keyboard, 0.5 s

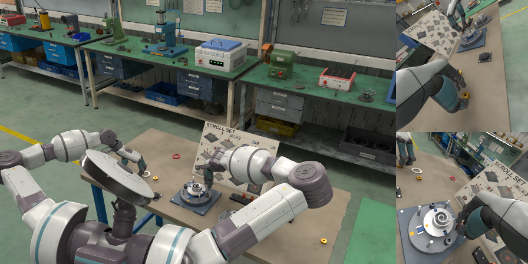R 55 1015 1277, -4 100 3, -10 -3 99, 5, tips 21 45 154, 35 70 156, 9 70 154. L -339 1060 1405, 0 100 0, -100 0 -6, 31, tips 21 -32 153, 34 -83 154, 9 -84 155. Base. Camera 1104, 0 50 87, 100 0 0

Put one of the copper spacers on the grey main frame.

R> f18 w1 x5 L> x1
